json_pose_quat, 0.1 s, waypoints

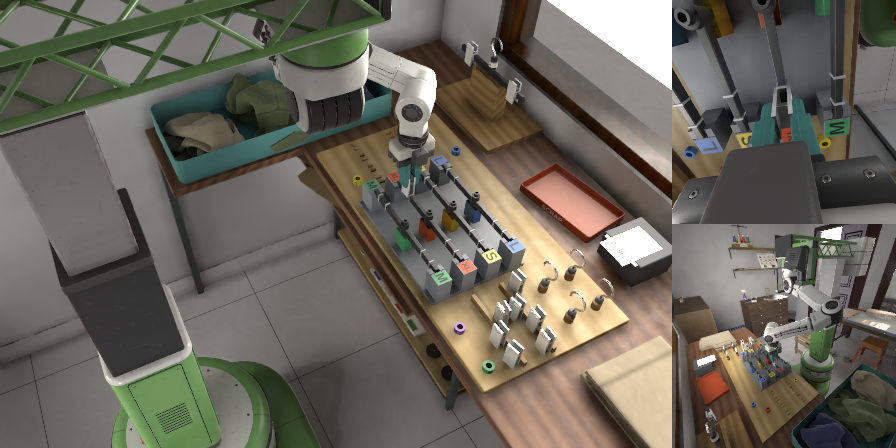R 597 127 132, 0 -1 -100, -100 -1 0, 18. Base. Camera -27 -802 1223, 28 60 -75, 90 -44 -2
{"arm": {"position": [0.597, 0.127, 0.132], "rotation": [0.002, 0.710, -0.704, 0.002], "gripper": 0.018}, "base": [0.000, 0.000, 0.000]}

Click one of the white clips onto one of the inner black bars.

{"arm": {"position": [0.597, 0.127, 0.113], "rotation": [0.000, 0.711, -0.703, 0.001], "gripper": 0.000}}
